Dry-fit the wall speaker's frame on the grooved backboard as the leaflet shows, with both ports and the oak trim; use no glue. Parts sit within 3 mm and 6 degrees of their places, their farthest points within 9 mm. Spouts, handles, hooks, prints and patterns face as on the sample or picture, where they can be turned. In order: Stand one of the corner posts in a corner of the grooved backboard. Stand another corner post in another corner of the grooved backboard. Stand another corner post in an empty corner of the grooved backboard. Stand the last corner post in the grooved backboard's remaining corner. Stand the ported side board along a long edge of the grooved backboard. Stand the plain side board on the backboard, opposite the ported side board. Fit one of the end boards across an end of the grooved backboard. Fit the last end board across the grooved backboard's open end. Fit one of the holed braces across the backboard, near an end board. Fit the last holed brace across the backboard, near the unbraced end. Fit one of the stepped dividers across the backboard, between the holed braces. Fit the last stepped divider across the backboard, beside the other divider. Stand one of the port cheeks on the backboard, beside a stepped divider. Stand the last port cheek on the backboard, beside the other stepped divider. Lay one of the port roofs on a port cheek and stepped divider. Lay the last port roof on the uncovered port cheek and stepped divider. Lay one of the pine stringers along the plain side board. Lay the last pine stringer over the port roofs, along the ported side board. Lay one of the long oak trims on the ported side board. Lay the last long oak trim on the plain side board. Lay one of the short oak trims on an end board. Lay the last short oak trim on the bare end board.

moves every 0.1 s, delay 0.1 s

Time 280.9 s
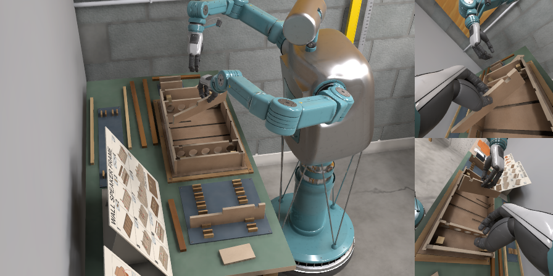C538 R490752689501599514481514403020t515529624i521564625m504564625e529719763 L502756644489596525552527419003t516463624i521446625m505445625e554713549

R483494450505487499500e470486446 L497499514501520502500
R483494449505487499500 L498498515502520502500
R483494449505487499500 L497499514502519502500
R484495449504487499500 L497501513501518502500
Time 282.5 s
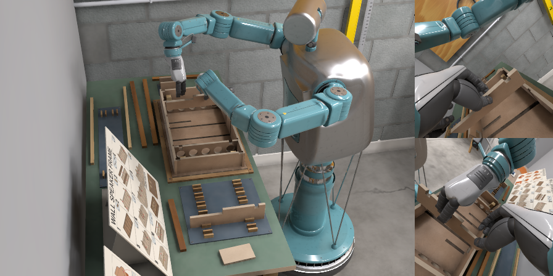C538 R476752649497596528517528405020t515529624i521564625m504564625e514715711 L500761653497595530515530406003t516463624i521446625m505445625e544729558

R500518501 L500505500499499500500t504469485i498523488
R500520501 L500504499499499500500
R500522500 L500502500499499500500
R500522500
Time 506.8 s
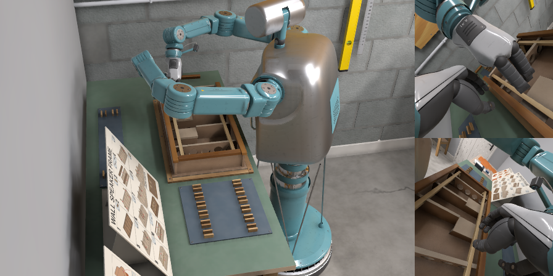C538 R469766673501600499490499400029t515525624i521569625m505569626e518728747 L449766675501600503490503401029t515475625i521431625m504431625e475718586

B529483484
B520489489
B510495494
hold
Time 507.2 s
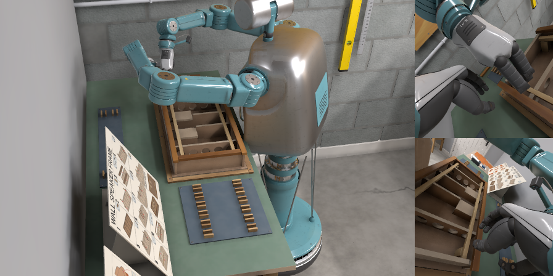C538 R463767686501600499487499401029t515525624i521569625m505569626e515728758 L443766689501600503487503401029t515475625i521431625m504431625e466718598

hold
hold
hold
hold
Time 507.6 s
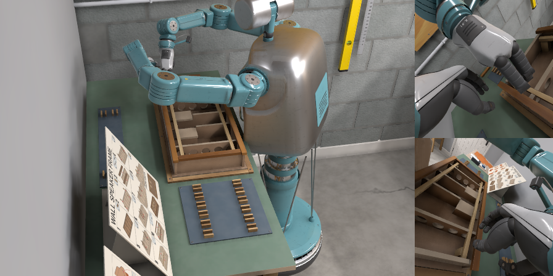C538 R464766685501600499487499401029t515525624i521569625m505569626e515728758 L443766688501600503487503401029t515475625i521431625m504431625e466718598

hold
R502503508500499500500
R505506518500498500500 L500501502
R509510532500497500500 L501503510500499500500
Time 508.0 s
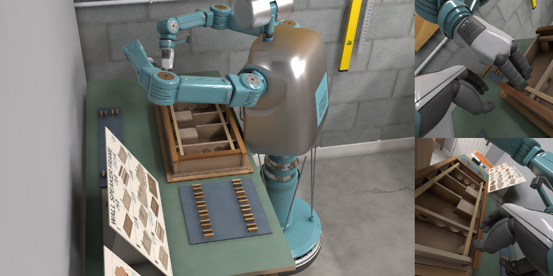C538 R464767687500600499488499401029t515525624i521569625m505569626e516728759 L443766688501600503487503401029t515475625i521431625m504431625e466718598

R512513542500495500500 L503507520500498500500
R513515548500495500500e518511534 L505512534499496500500
R514516550500495500500e520509533 L507516545499494500500
R514516551501494500500 L508517551499494501500
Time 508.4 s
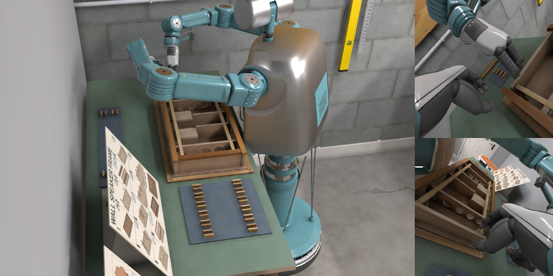C538 R470773707500600499495499400029t515525624i521569625m505569626e524733775 L445771701501600502492502400029t515475625i521431625m504431625e464718609

R514516551501494500500 L509518553500494501500e496498548
R514515550500495500500 L509519554500494500500e499500551
R514515550500495499500 L508519554500493500500e503500552
R514515551501494499500 L508518554499493501500
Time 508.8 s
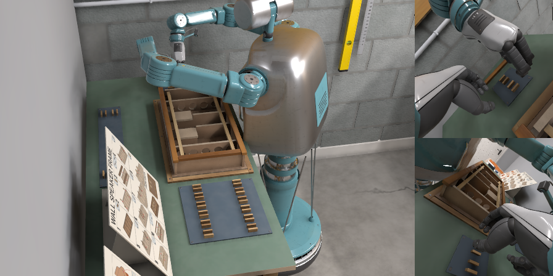C538 R476780728500600499503499400029t515525624i521569625m505569626e534738786 L449778723501600501501501400029t515475625i521431625m504431625e463717630

R514516550501494500500 L508519554499493501500
R513516549501495500500 L508519553500494500500
R512517544501495500500e518504513 L507519549500494500500
R509518529 L505520533500496501500
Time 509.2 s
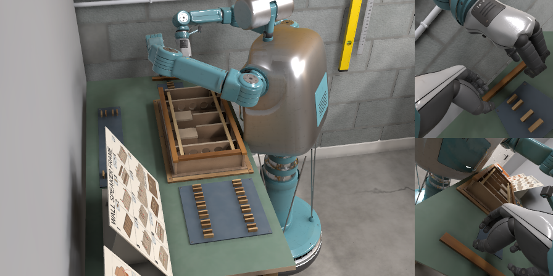C538 R481787748500600500510500401029t515525624i521569625m505569626e542742792 L452786744501600500510500400029t515475625i521431625m504431625e468723652

R504518514 L502520516
R501512504 L499513504
hold
R500500500500500500500 L500500500
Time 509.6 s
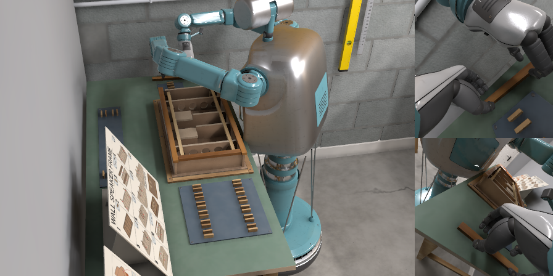C538 R482792752500600500511500401029t515525624i521569625m505569626e544743793 L452792749500600500511500401029t515475625i521431625m504431625e470727657

hold
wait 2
R500500500
R500503500 L500503500
R500509500 L500509500
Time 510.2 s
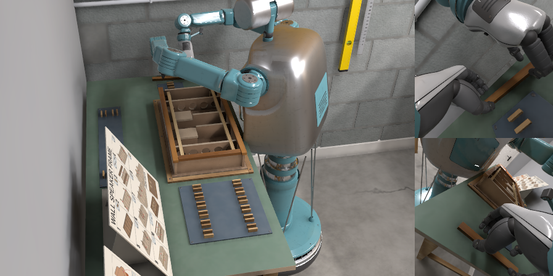C538 R482792752500600500512500401029t515525624i521569625m505569626e544743793 L452792749500600500511500401029t515475625i521431625m504431625e470727657

R500513500 L500513500e501504503
R500514500 L500514500
R500511500 L500510500
L500506500
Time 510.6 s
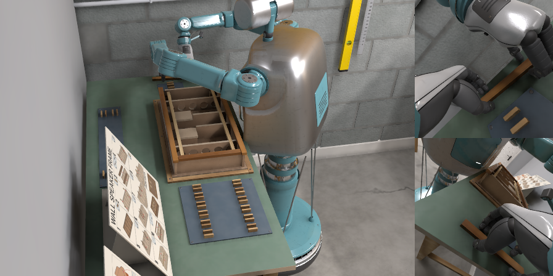C538 R482797752500600500511500401029t515524624i521568625m505569626e544746793 L453797749500600500511500401029t515476625i521431625m504431625e470729658

R500502500
hold
Rt500506500i500495500m500495500 Lt500493500i500506500m500506500
Rt500510500 Li500510500m500510500
Rt500506500i500495500m500495500 Li500505500m500505500
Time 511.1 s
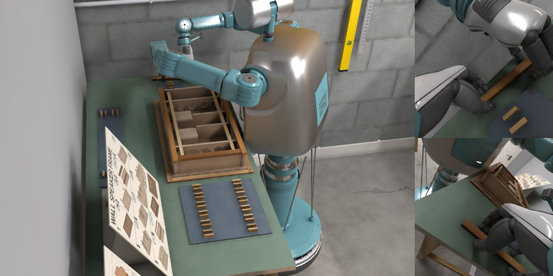C538 R482797752500600500511500401022t516528625i521565625m505565626e544746793 L452797748500600500511500401022t515473625i521436626m504436626e470729658

Rt500505500i500495500m500495500 Lt500492499i500505500m500505500
Rt500505500i500495500m500495500 Lt500488497i500506498m500503499
Rt501514496i499493498m500496498 Lt502478492i499513495m500507497
Rt502527490i499486494m500493496 Lt503471488i499518492m500509495
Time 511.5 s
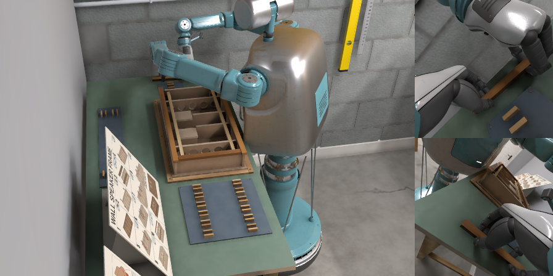C538 R482797752500600500511500401015t516530625i521560625m505561626e544746793 L452797748500600500511500401014t515469625i521440625m504440625e470729658

Rt503530487i499484493m500492496 Lt502474490i499516494m500508496
Rt502525490i499485494
Rt502526490i499484494m500491496
Lt503475491
Rt502525490 Lt503477491i500515494
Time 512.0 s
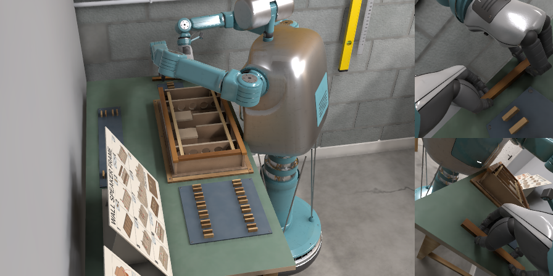C538 R482797752500600500511500401013t515533624i521561625m504561625e544746793 L453797749500600500511500401013t515468624i521440625m504440625e470729658

Rt502524491i500485495m500491497 Lt502478492i500514495m500507497
R500501500t502523491i500486495m500492497 L500501500t502479492i500513495
R501494499t502523492 L501493499t502479493
R502485495499499500500t502522492i499487495 L502485494499499500500
R506477481497499500500t502521493m501493497 L506477481498499500500
R511476467496499500500t502520493i499488495 L511475466496499500500t502480493
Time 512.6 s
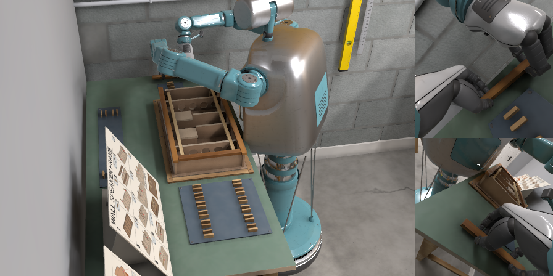C538 R483792749500600498512498401014t515532624i522560625m504561625e544745793 L454792745500600498512499401013t515469624i521440625m504440625e469724654

R514476459495499501500i499488496e501493502 L514475457494499501500m501506497
R515477456494498501500t501520493e500492501 L515475455494499501500
R515477456494498500500e500495500 L516475454494499500500t502479493e499470462
R515477455494498500500e495497497 L515475454493498500500
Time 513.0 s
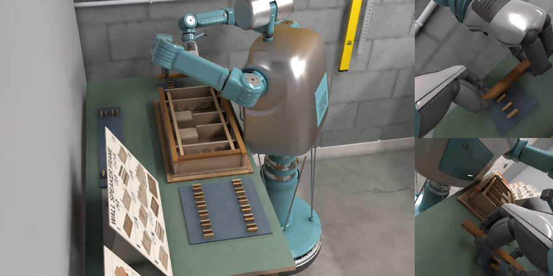C538 R489782731499600491514491401014t516532624i522561625m504561625e544742793 L460781727499600491514492401013t515469624i521440625m504440625e467709639

R515477455493499501500e493496496 L515475453493498500500t502478492i499514495m500507497
R515477456493499501500 L515475454493499501500
R515478457494498500500 L515476455493499501500
R513482460494498500500 L514480458494499500500
